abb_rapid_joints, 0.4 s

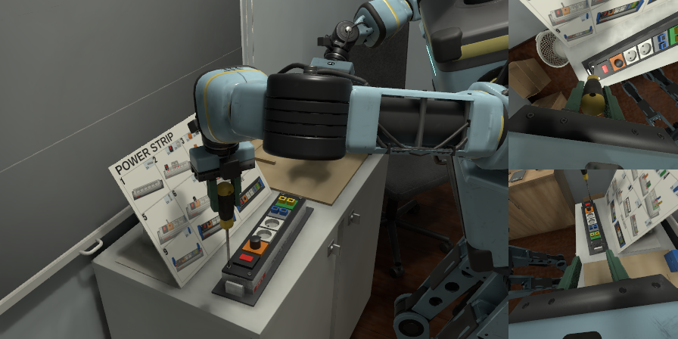R joints 46 93 -45 128 -51 41 -64, 359 -271 250, 21 76 -62, 96 -27 0, 46. L joints 124 34 -117 98 -78 70 6, 500 175 221, 1 -1 -100, -80 -60 0, 33. Torso joints 472. Base. Camera 270 922 753, 19 -84 -51, -98 -21 -2
T_ROB_R: MoveAbsJ [46.3,92.5,-44.7,127.8,-51.5,40.6,-64.1], vmax, fine, tool0;
T_ROB_R: g_MoveTo 45.9;
T_ROB_L: MoveAbsJ [124.0,33.6,-116.5,97.9,-78.5,70.5,6.3], vmax, fine, tool0;
T_ROB_L: g_MoveTo 33.3;
Set_torso [472.5];
Set_base [0.0,0.0,0.0];

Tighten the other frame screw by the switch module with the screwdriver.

T_ROB_R: MoveAbsJ [46.2,92.5,-44.8,127.7,-51.5,40.6,-64.1], vmax, fine, tool0;
T_ROB_L: MoveAbsJ [126.0,32.4,-119.7,98.1,-77.3,68.6,55.7], vmax, fine, tool0;
T_ROB_L: g_MoveTo 0.0;
